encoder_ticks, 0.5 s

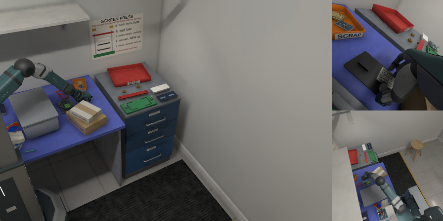R joints 70 57 87 -3 16, 311 -616 8, 17 2 -99, 12 -99 0, 26, tips 16 19 107, 16 75 107, 6 44 74. Torso joints 603. Base. Camera -1228 -138 1343, 59 -47 -66, -55 -83 9
2847,2699,3042,2017,2234,26,16,19,107,16,75,107,6,44,74,603,0,0,2048

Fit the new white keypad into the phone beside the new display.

2847,2699,3042,2017,2234,18,16,21,107,17,68,108,6,43,74,603,0,0,2048
